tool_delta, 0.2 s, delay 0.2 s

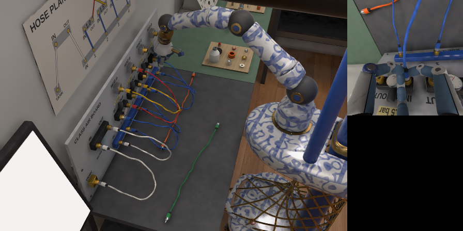R -73 1056 1354, -15 97 21, -83 0 -55, 8, tips 0 -11 130, 6 12 132, -10 -5 129. Base. Camera 2029, -1 72 69, 100 1 0

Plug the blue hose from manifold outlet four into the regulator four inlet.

R504497498500500500506t500495500i504502501m496503500 B500500500
